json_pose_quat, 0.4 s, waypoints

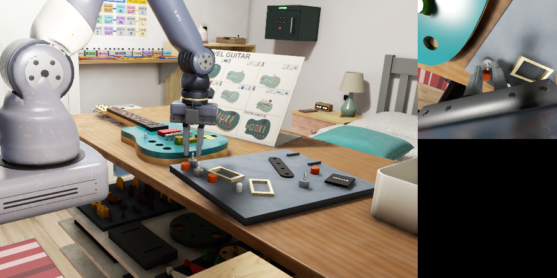R 416 -36 58, -1 0 -100, 70 -71 0, 20. Base. Camera -177 -809 354, 62 74 -26, 78 -63 4
{"arm": {"position": [0.416, -0.036, 0.058], "rotation": [0.000, -0.925, -0.381, 0.004], "gripper": 0.020}, "base": [0.000, 0.000, 0.000]}

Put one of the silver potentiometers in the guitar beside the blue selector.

{"arm": {"position": [0.416, -0.037, 0.054], "rotation": [0.000, -0.925, -0.381, 0.003], "gripper": 0.000}}
